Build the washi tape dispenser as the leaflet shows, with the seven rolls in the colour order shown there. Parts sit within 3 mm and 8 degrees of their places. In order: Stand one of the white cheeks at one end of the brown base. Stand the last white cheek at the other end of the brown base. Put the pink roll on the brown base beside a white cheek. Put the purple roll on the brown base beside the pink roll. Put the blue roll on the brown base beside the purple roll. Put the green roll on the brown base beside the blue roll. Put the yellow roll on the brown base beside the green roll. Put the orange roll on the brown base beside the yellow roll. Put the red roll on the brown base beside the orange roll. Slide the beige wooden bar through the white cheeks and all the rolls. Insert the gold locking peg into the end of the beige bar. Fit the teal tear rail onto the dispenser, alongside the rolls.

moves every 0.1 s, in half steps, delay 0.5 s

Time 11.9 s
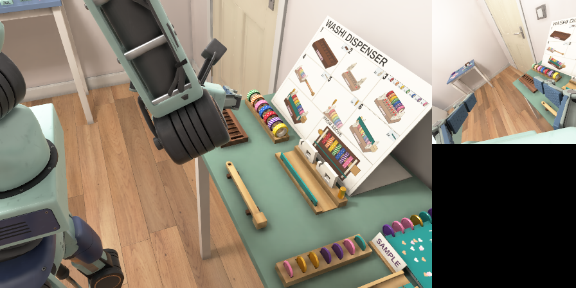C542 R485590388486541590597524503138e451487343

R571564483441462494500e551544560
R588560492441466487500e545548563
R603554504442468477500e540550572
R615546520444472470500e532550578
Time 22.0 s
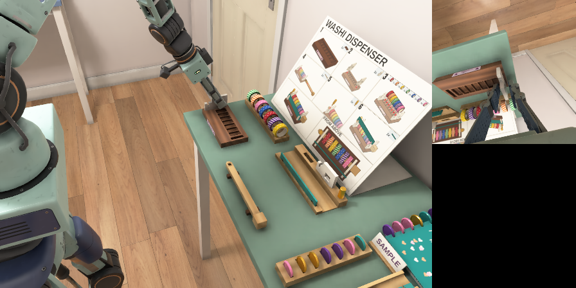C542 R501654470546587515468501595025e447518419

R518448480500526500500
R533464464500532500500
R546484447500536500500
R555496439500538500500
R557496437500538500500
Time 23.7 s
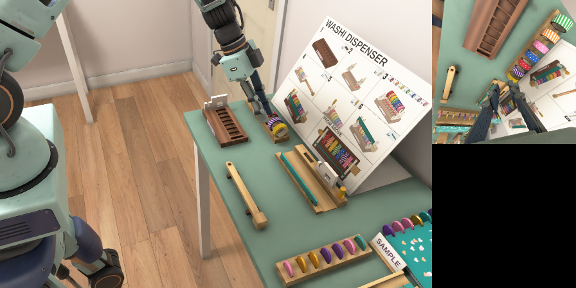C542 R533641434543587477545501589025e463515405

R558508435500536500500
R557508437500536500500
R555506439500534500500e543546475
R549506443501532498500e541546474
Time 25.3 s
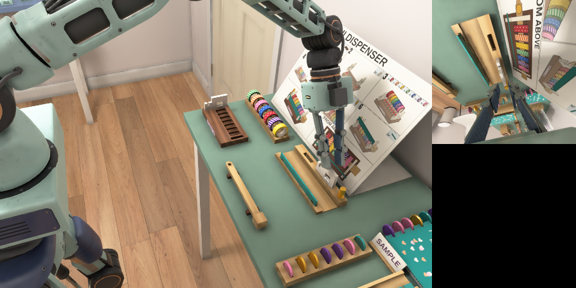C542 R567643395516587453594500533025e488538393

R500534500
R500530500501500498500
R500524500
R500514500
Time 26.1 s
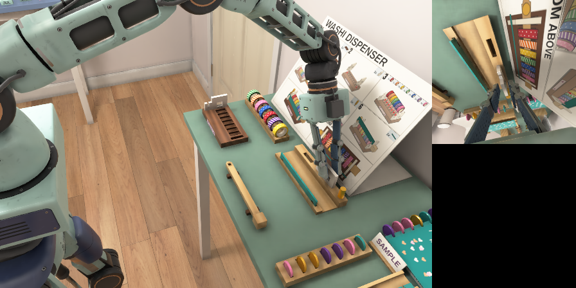C542 R567653395516587453594500533025e489545395

hold
hold
hold
hold
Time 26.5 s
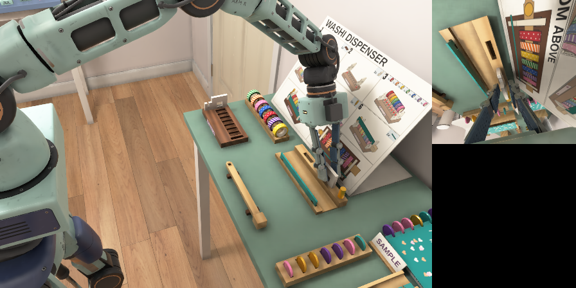C542 R567654395517587453594500533025e489545395

hold
hold
R500482500
R500462500500498500500
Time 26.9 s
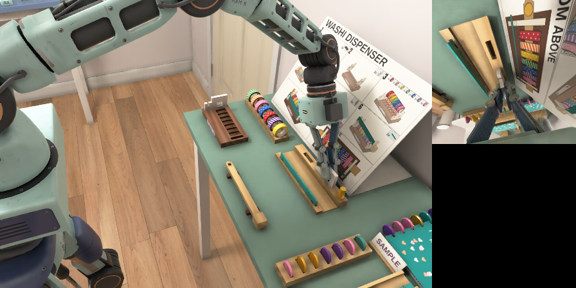C542 R567654395517587453594500533007e489545395

R500446500500492500500
R498442501500484500500
R487450509500474500500
R474468520499466502500
R463484529498464501500e467442499
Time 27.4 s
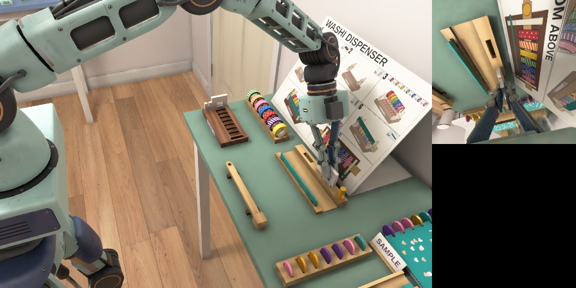C542 R567651395517587453594500533007e489544395

R455494535500464500500
R450498536500464500500
R450498536499464502500
R450498536499464502500
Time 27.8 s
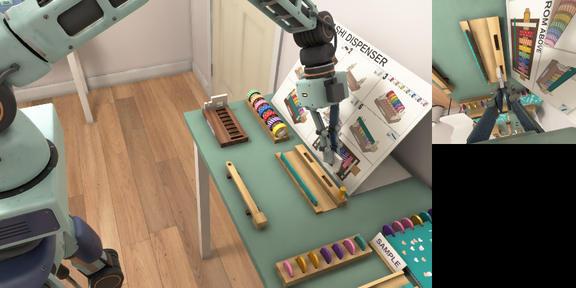C542 R564640397525587458586500551007e483528393

R451500534500464500500
R451500534500464500500
R452500536501464502500
R452502536501464502500
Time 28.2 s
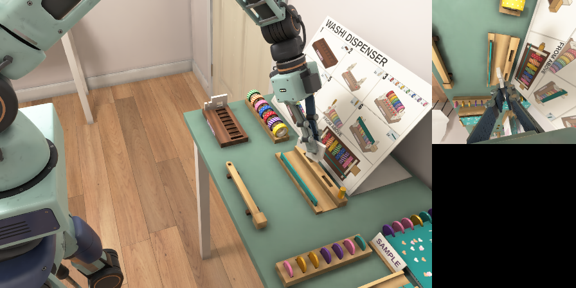C542 R554639405536587465569500572007e475518395

R450504536500464500500
R451506534500464500500e466482511
R452508536500464500500e468486512
R453512532500464500500e465490519
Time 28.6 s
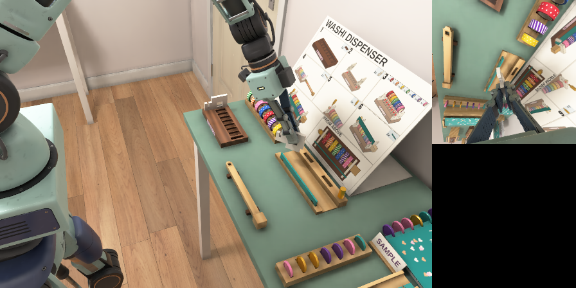C542 R544639412543587475549500587007e468512396

R453514534500464500500e461494528
R455516533500466500500e457500535
R458516530500468500500e467502528
R454518529499468502500e498498499
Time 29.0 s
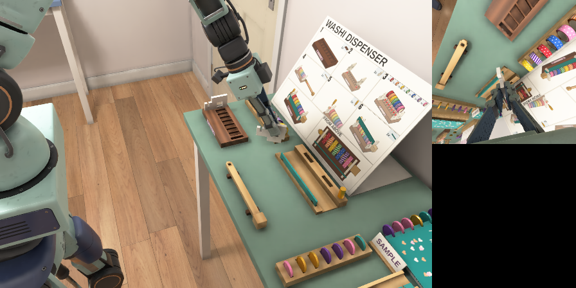C542 R534640420548587488524500597007e461507398

R454520531500466500500e528496475
R461516528500468500500
R467512528502472501500
R479506517502482501500
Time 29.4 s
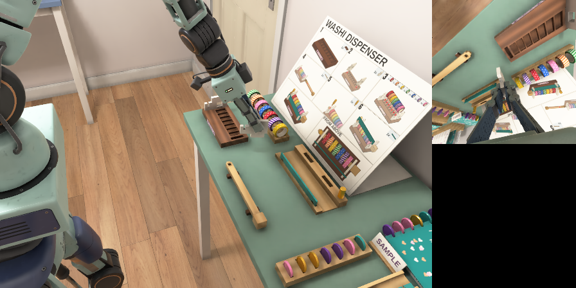C542 R523643428550587503494500600007e450506406

R492502506
R499500502
hold
hold
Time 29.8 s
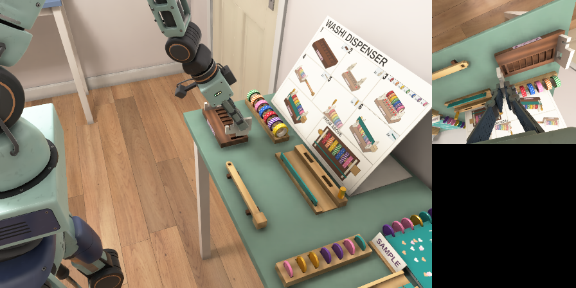C542 R515647433548587513474500596007e454505402

R500508500
R498516499498498501500
R500520500e519514499
R500516500e523512492
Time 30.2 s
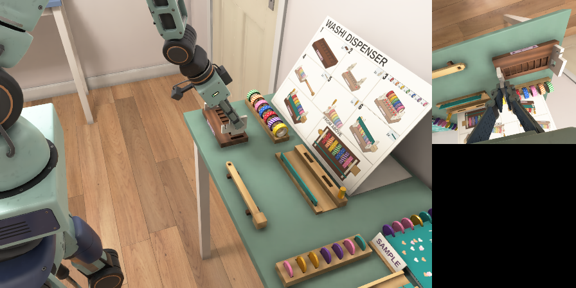C542 R513647435547587516468500595007e457505399

R501514498
R500514500
R500514500
R500512500
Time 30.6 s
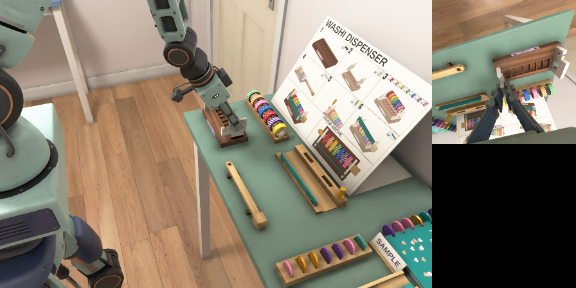C542 R513650435546587516468500595007e458506400

R500508500
hold
hold
R500504500500500500517
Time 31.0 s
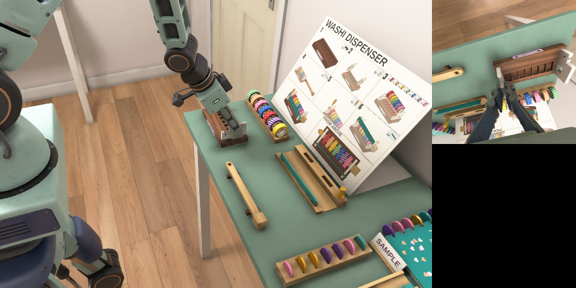C542 R513653435546587515468501595007e463509399

hold
hold
hold
hold
hold
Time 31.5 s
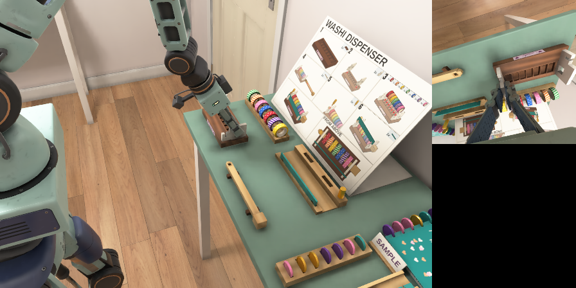C542 R513654435547587516468500595007e464510399

hold
hold
R500482500
R500466500500502500500
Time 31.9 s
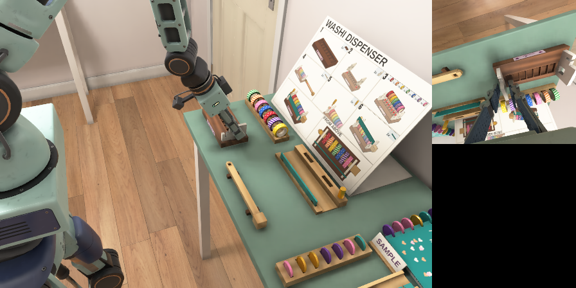C542 R513654435547587516468500595025e464511399

R498458499503510503500
R500460500507520506530e455470506
R505468505508528509500
R508478515510532509500
R512488522512532508500
R516494525512532508500
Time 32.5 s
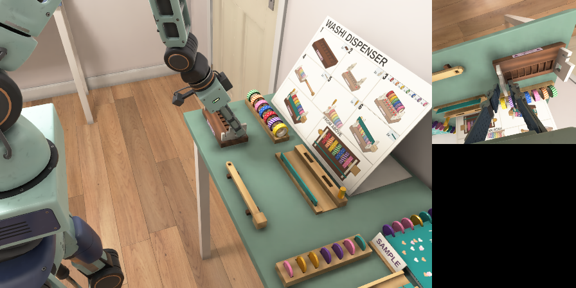C542 R513651435547587515468500595025e462508398

R517496528510532507500
R519498528510534507500
R519498528512534510500
R518498530512534510500
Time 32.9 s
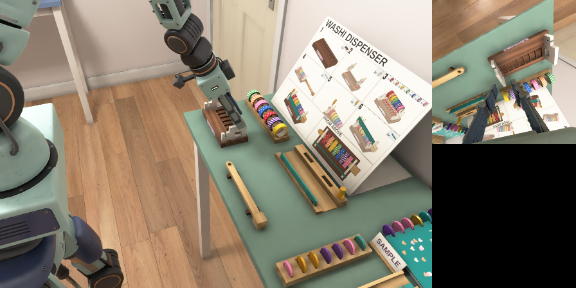C542 R514643436544589513487493599045e452503402

R518498530512532510500
R518498532512532508500
R519500528512532508500
R520502531512532508500
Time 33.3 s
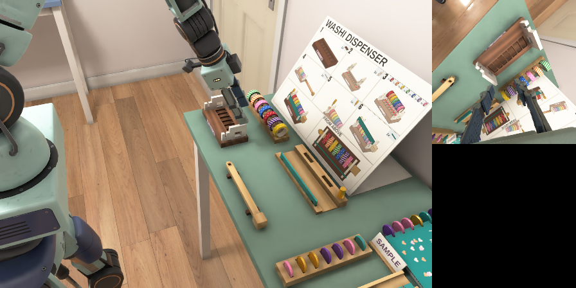C542 R518642442542590509512484598055e456505401

R520504531512532508500
R518506532512532508500
R517506528512532508500
R518506526512532508500
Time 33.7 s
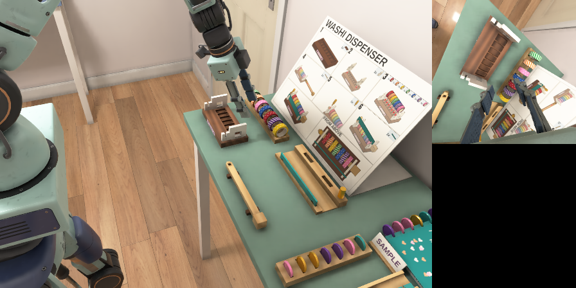C542 R522642450538592507540477589055e464510399

R518506526512532508500
R515508527512532508500
R517508528512532508500
R517510528512532508500
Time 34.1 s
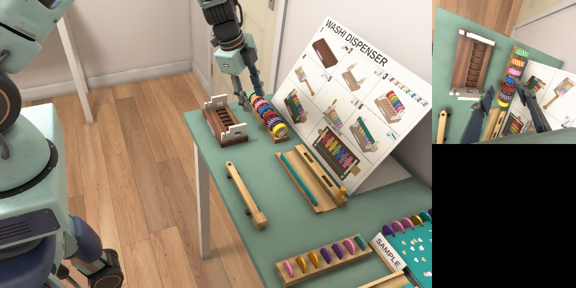C542 R526643456534594507559473576055e467514401

R518510526510530507500
R514508523510526507500e517528505
R508506515507516504500e513516499
hold
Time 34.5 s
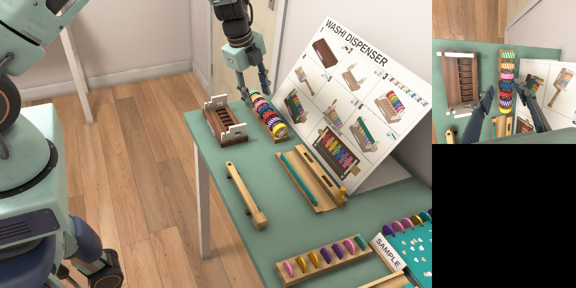C542 R530644461530595507578471556055e470520403

hold
hold
R500514500
R498530501
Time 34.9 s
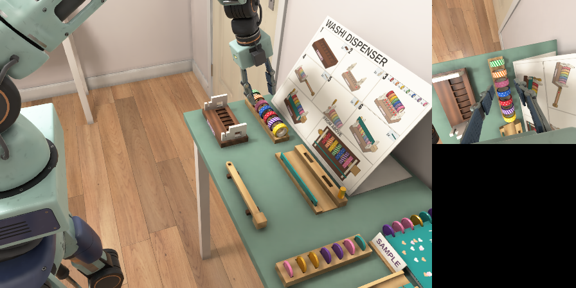C542 R533646467526596509590473535055e474526404

R498536501
R500532500
R501528498
R500522500
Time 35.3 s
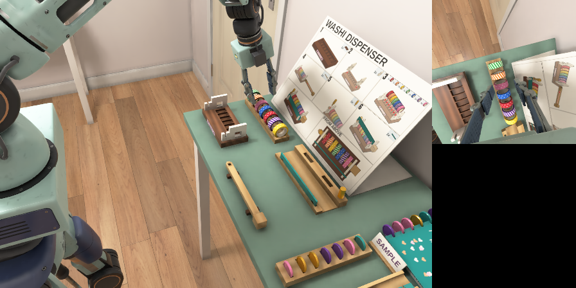C542 R533647468526596509591472532055e474526404

R500512500
hold
R500500500
R500500500500500500484
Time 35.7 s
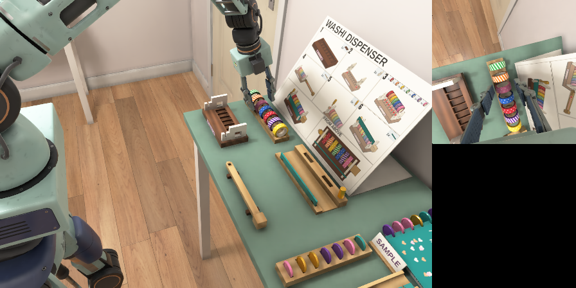C542 R533654468526596509591472532055e475530406

hold
hold
hold
hold
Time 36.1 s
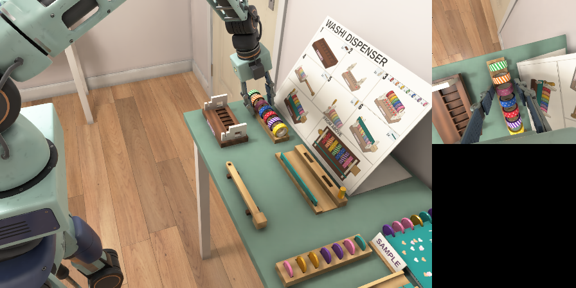C542 R533657468526596509591472532055e475532407

hold
R500484500500500500497
R500466500
R498446499
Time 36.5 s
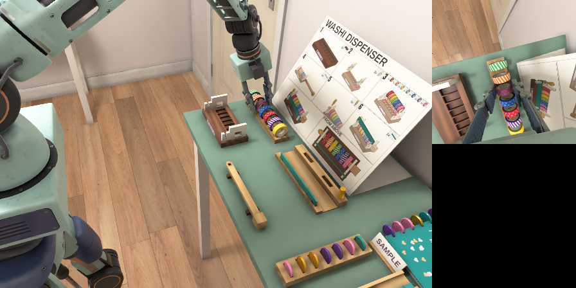C542 R533656468526596509591472532041e475532407

R492438491499500502500
R474446468499500504500
R452464441498500506500e483436456
R438478424498502506500e480436455
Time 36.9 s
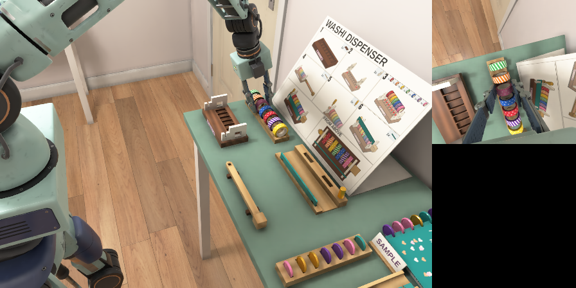C542 R533653468526596509591472532041e475530406

R435486421496502505500
R440492425496500505500
R446500433496500505500
R462522450
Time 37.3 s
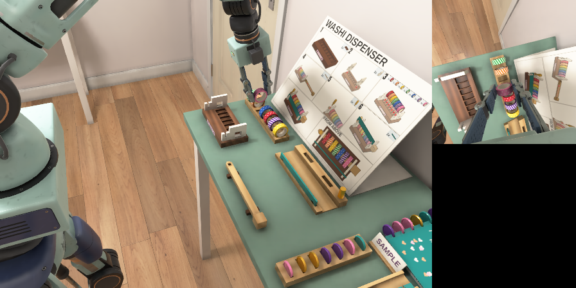C542 R529643463524597509591474532040e472522402

R477542473
R489552487
R500546494499500502500
R501536498
